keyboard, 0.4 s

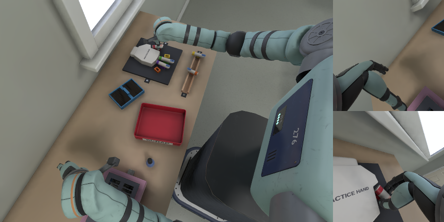R -13 678 686, -1 100 0, -16 0 99, 24, tips 12 21 104, 18 57 106, 4 57 105. L -218 563 61, 1 100 0, 90 -1 -44, 81, tips 13 10 103, 18 -89 104, 3 -90 105. Base. Camera 1513, 4 90 43, 100 -5 0

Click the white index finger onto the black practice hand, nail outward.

R> d13 r21 s3 e2
